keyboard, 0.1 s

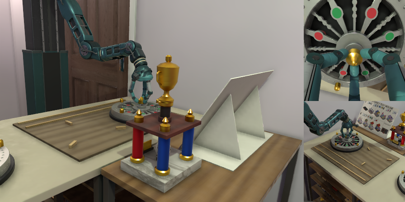R -36 266 1100, 0 100 0, -71 0 71, 26, tips 0 -21 152, 18 11 152, -18 10 152. Base. Camera 353, 1 24 97, 100 -5 0

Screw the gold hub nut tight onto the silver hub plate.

> f1 x15
